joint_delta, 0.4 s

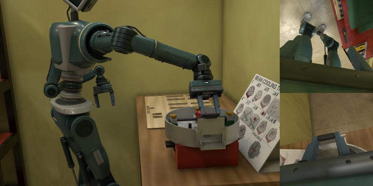R joints 61 103 -84 88 -128 85 114, 192 -767 219, -37 -64 -68, -87 49 1, 39. L joints -22 14 -12 135 22 -105 50, 227 156 37, 0 -24 -97, 44 -87 22, 110. Torso joints 484. Base. Camera -527 -1516 549, 50 83 -24, 85 -52 -5

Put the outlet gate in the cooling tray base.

R492494488496500486514488 B500500500
